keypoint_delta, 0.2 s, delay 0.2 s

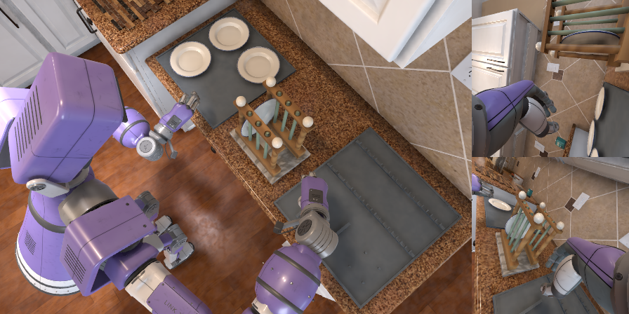R 150 891 203, 3 98 17, 19 -17 97, 33, tips 15 23 124, 23 71 126, 6 71 125, -10 40 66. L -199 962 550, 20 35 92, -72 69 -11, 18, tips 15 -31 125, 24 -63 125, 7 -63 125, -10 -40 66. Base. Camera 1118, -5 94 33, 100 5 0

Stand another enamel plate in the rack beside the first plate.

R500499500499502496501500504t500500500m500500500r500500500 L481489557489539475472542491t500500500i500500500m500500500r500500500 B500500500
